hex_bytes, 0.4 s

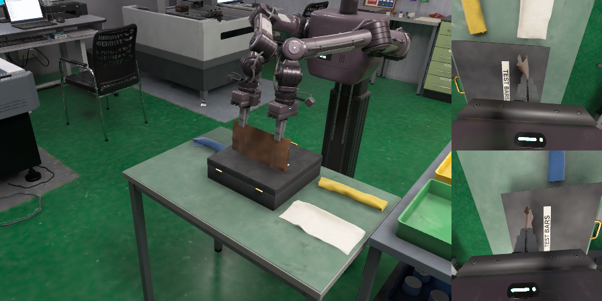R 68 574 1245, -9 99 -10, 67 14 73, 2. L 183 573 1138, -9 99 -10, -67 -14 -73, 2. Base. Camera 797, 1 48 88, 100 -1 0

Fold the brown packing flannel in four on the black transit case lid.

8097FA803800800800FC97FE7FB8057EF80B804FCA800800800
